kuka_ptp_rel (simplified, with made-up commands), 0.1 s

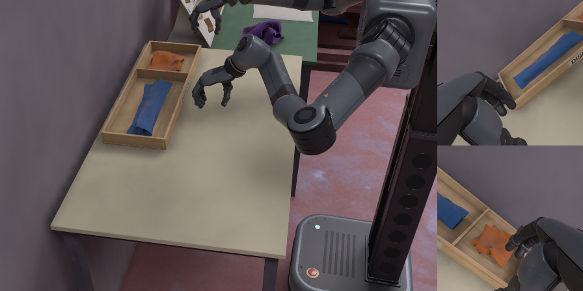R joints 24 45 -21 102 34 -70 29, 646 -288 172, 4 0 -100, 100 5 4, 60, tips 17 9 123, 27 85 125, 6 85 124, -16 85 121. L joints 38 66 -57 132 28 -76 77, 520 148 183, 3 1 -100, -100 -1 -3, 45, tips 17 -16 124, 26 -78 125, 6 -78 125, -15 -78 121. Torso joints 745. Base. Camera 227 1426 1120, 16 -75 -65, -98 -21 0

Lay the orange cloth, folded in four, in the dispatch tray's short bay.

END
